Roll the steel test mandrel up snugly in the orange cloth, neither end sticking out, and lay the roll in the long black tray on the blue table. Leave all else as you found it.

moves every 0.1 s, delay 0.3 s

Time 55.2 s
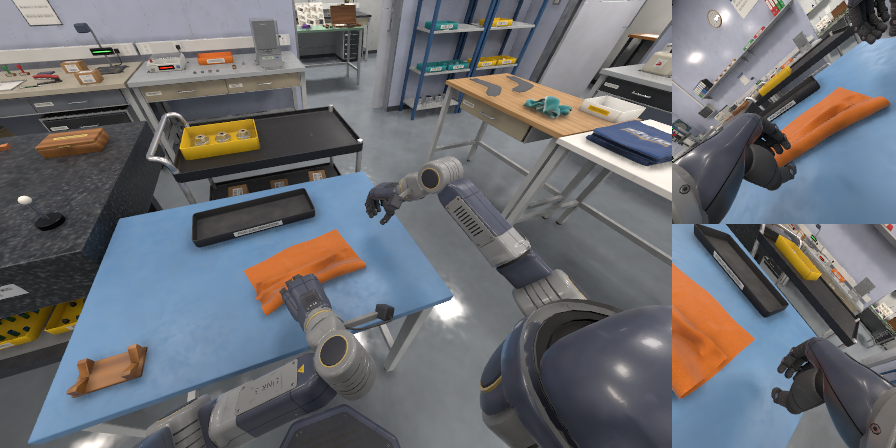C546 R534623377496600503433495574023t515528624i521566625m504566625r487566622l472568609e599600301 L490629317480591537544542421023t515472624i521434626m504434625r488434621l472432609e446629256

hold
hold
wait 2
R498499499
hold
hold
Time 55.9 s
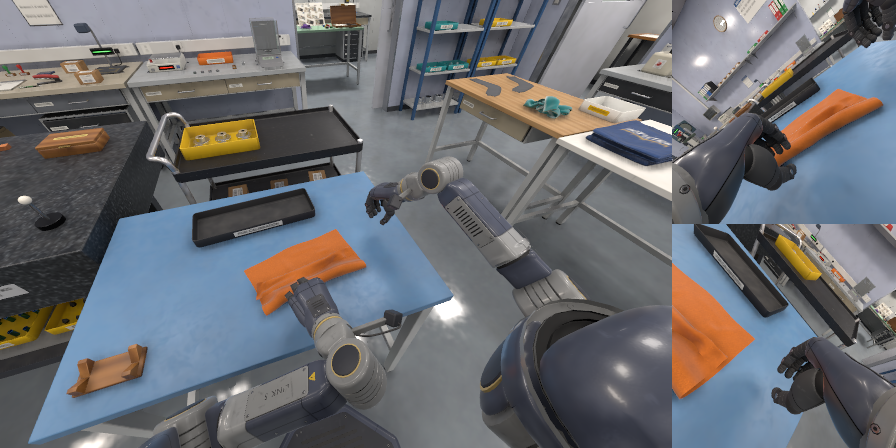C546 R534623377496600503433495574023t515528624i521566625m504566625r487566622l472568609e599600300 L492629316479590538544544421023t515472624i521434626m504434625r488434621l472432609e447629256

hold
Lt502499500i500498500
Lt523489498i501482501m500490503r499497501
Lt544470488i503453494m500462504r498481503l498492500
Lt547453472i505440482m500433491r496451497l492474496
Lt525445459i505447473m500435480r496439485l490459487
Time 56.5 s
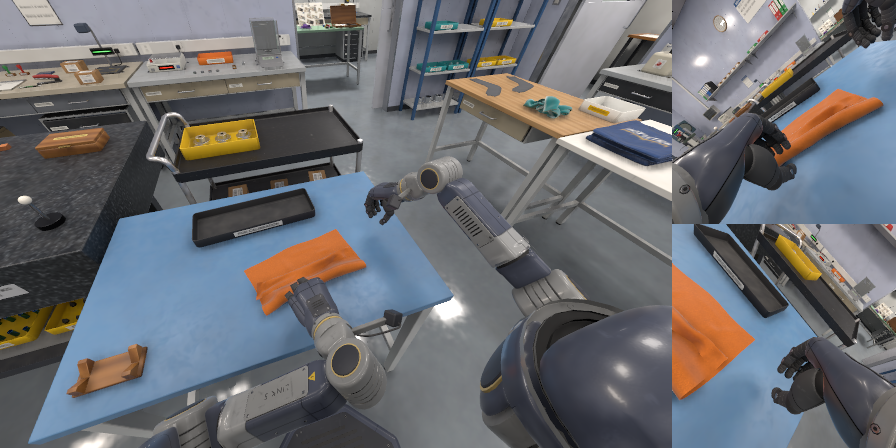C546 R534623377496600503433495574023t515528624i521566625m504566625r487566622l472568609e599600301 L492629316479590538544544421023t517471624i521433626m504434625r488434621l472432609e447629256

Lt496451460i503472481m501459479r497449478l490458478
Lt490472476i501489491l495473481
Lt491488490i500494494m500490490r500489491l499488489
Lt494496499m500493493r500496495l500495495
L500505499t496498500r500497496
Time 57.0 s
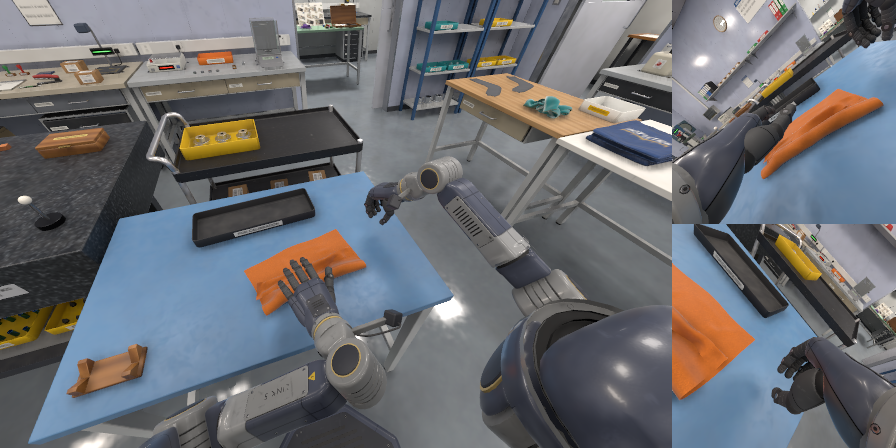C546 R534623377496600503433495574023t515528624i521566625m504566625r487566622l472568609e599600301 L492629316479590538544544421030t564403579i526362602m504355610r483364607l460385593e447629256

L501517499t497500501r500496495e502508482
L503530499t499500500r500496496e501510474
R500499498 L504542499e498508475
L504543499r500498497e497505480
L502533499r500498497e498504486
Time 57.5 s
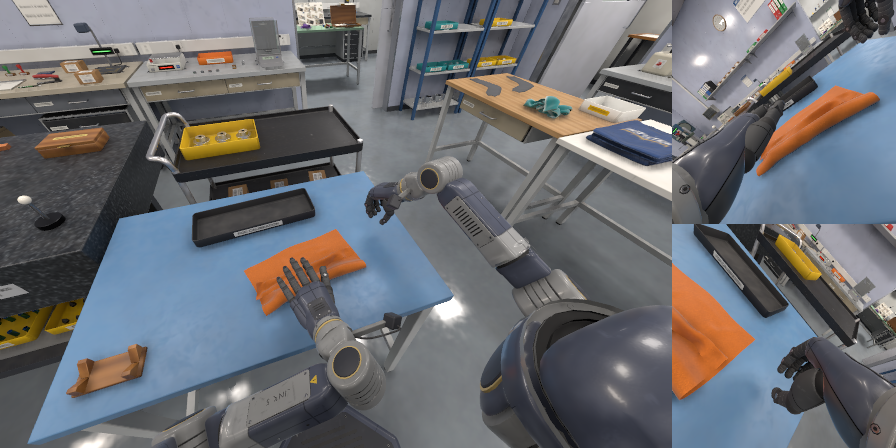C546 R534623377496600503433495574023t515528624i521566625m504566625r487566622l472568609e599599301 L492634316479590538544543421030t555396575i526357597m504346602r483357601l460377585e447631253

L500521499r500500499e499502491
R499499499 L500513499
L498508501
L494506508502500501500
L489505517503500502500r500502503
